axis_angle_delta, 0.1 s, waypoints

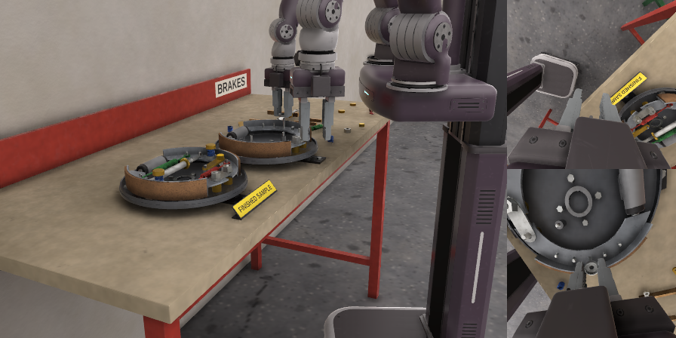R 359 -93 948, 0 0 -100, 87 -50 0, 23. L 292 384 1014, 1 0 -100, 99 13 1, 32. Base. Camera 345 1343 1269, 7 -94 -32, -100 -6 -2

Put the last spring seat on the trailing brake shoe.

right position: -0.3 -0.1 -0.1; rotation: -0.05 0.06 1.00 1.0; gripper: 0.0
left position: 0.0 0.0 0.0; rotation: -0.55 0.83 0.11 0.8
base: 0.0 0.0 0.0
